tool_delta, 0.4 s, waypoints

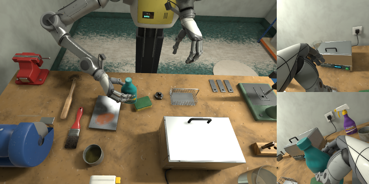R -32 582 421, 90 43 2, 3 -1 -100, 41, tips 14 22 133, 26 79 135, 7 80 135, -10 78 131. L 203 414 500, -21 93 -29, -57 13 81, 70, tips 12 -8 134, 25 -94 135, 6 -94 135, -11 -94 131. Camera 721, 3 81 58, 100 -3 0

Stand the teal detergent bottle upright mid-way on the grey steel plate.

R461537419499500500486t495544483i497474492m499485495r499493498 L466478473511516481501t500500500i499499500m500499500r500500500
